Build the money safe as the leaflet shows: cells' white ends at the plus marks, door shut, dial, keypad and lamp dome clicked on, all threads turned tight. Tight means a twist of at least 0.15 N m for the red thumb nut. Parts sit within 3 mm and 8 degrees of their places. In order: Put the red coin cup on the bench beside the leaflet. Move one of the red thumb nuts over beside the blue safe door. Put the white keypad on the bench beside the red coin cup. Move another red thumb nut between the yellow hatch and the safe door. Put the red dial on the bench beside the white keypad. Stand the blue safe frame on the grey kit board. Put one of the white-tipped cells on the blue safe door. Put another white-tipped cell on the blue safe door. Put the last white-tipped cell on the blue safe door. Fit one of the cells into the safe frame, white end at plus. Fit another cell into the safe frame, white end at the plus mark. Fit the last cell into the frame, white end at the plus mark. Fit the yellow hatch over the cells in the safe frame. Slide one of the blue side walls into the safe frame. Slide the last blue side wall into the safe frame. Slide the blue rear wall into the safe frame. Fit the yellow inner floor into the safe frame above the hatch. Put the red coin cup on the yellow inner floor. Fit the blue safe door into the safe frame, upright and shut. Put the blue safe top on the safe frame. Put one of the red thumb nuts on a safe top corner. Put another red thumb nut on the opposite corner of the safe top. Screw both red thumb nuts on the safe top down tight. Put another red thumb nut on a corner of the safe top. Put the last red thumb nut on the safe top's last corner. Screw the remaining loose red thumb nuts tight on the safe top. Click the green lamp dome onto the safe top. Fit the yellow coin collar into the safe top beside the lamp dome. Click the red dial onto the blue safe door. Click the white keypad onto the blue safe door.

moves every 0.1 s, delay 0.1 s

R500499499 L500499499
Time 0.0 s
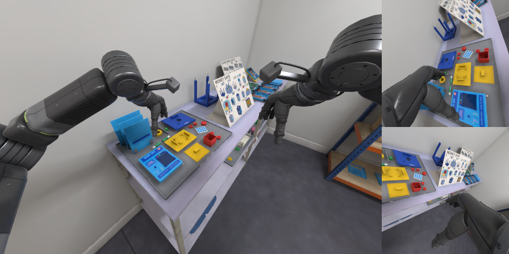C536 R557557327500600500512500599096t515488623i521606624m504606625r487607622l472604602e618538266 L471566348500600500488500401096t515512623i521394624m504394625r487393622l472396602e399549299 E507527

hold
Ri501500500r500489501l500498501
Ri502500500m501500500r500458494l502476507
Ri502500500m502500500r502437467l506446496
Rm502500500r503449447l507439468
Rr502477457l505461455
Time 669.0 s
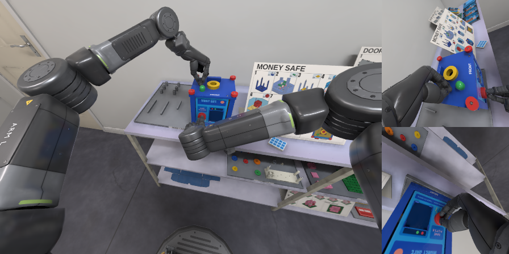C546 R508593349521500598476597505000t516537625i524554626m506551625r490540566l478539560e569534294 L508564374503600501406504466000t515453622i524453624m506452624r490457556l478458551e429535316 E512538

Rt502528487i497487494m499488493r500500498l501500497
Rt504540477i495482491m498483489r500500497 Ll500500499
R502502504t505540477i495483491m500485490r500500497l501500497 Lt504473485i495513493m498513492r500499498l500499498
R500503497m500491494r500500497l501500497 L499512501t502482490i498508496m498508495
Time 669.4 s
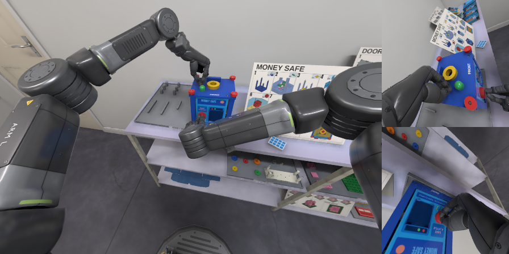C546 R509592350521499598477597506000t516543623i524549624m505541620r490540564l479539557e569534294 L507565374503600502406504466000t515453622i523453624m506452624r490457556l478458551e429536317 E512538

R499504492t505536478r500500497 L499509501t501490495i499503499m498504498r500499498l500499498
R498500489t505525483i494486493r500500497l500500498 L499505499t502489494i498503499m500505497r500499498
R498498490t505524484i495486493r500500497l500500498 L497499499t504480488i496508496m501509494r500500501l501501501
R498498494m499494496l500500498 L498495500t505473483i495513493m501513491
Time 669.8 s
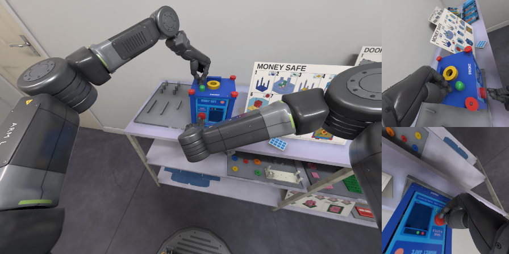C546 R508593347521500598477597505000t515555619i524547623m505539619r491540560l479539555e569534293 L508564373503600500406503467000t515449620i524455624m503454623r490456554l477457549e429535315 E512538

Rt504522486i495487493m499495497r500501498l500501498 L499492499i494512493m499514491
Rt506524484i496484492m499494497 L501490498t503475484i493513492m498514491
Rt505521486i497486493m499496497r499501498l500501498 Lt504475484i495516491
R501499498t504512494i498492497m500501500r499501497l500501498 L501496498t505476484m498508496
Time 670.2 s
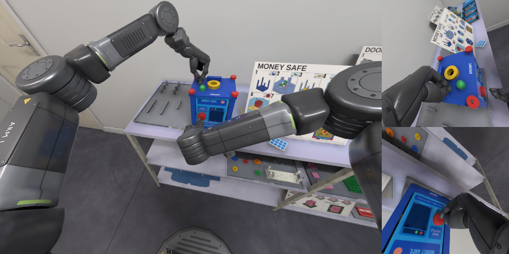C546 R508593345521500598477597505000t515555619i523547624m505539619r491540558l479540552e568533292 L507562373502600500406502467000t515447619i523453624m505458619r490457555l478458550e429534315 E512538

Rt503505498i500495499m499504502 Lt503482488i497511495m498505498r499499498l500499499
Rt502499500i501498500m500507503r500501497l500501498 Lt501489493i499507498m498501502l500499498
Rt500490504i501502501m500510505r500501498l500501498 Lt500497497i502504499m498496505r500499498
Rt500490503i500502500r500502500l500501500 Lt500504500i504499501m498491508r500499498l500499498
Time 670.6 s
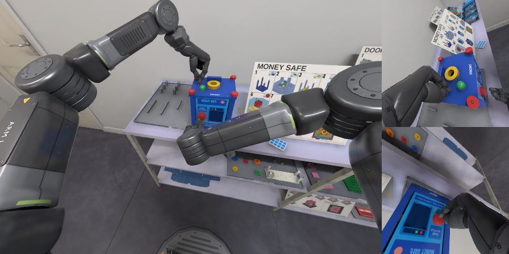C546 R508593345521500598477597505000t515554620i525549625m505541619r490541555l478541550e568533293 L507562373502600500406502467000t513448619i521453624m505462618r490456554l478457549e429533315 E512538

R502499496500501502500t499490503i501501501m499509505r500501501l500500501 Lt498510502i502497501m498490507r500499500l500500501
R509498483497506507500t499488503i502503501m499511505r500501504l500500503 Li501496501r500501503l501501503
R518498469494512514500t498486503i502504501m499513505r500498508l501498507e520500496 Lt497509502i501497501r500502504l501502505
R528497462491517520500t498478504i502510503m498519506r500498509l501498508 Lt496509502i501497501r500502505l501502504
